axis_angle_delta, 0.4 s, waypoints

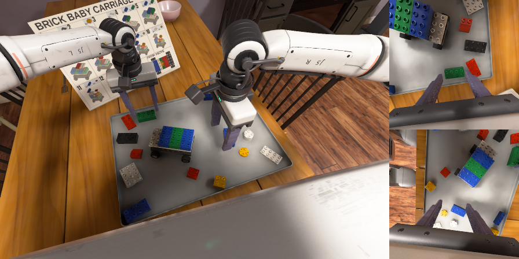R 371 -151 870, 1 0 -100, 100 7 1, 72. L 564 55 811, 0 0 -100, -5 100 0, 70. Base. Head -14 57. Camera 138 -17 1290, 53 -13 -84, -24 -97 0

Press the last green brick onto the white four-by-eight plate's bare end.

right position: -5.1 -14.5 -5.4; rotation: -0.01 0.01 1.00 26.0
left position: -0.1 0.0 0.0; rotation: -0.95 0.09 -0.30 0.2
base: 0.0 0.0 0.0
